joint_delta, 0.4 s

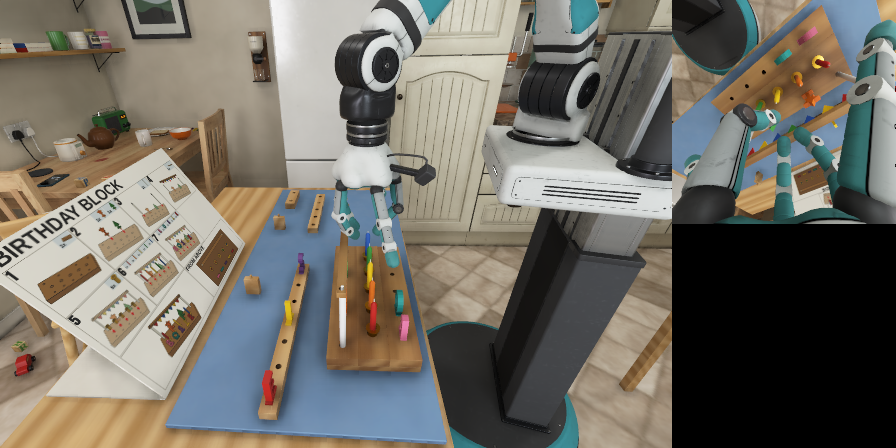R joints -47 22 110 1 48 34, 395 367 191, -1 0 -100, 98 22 -1, 25, tips 0 -20 147, 111 -36 131, 12 17 146, -12 16 146, -112 -36 130. Torso joints 766. Base. Camera 311 825 473, 25 -83 -51, -96 -27 -2

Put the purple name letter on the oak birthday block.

R610592385495529399501i503499497m501501500r500501500l499499499
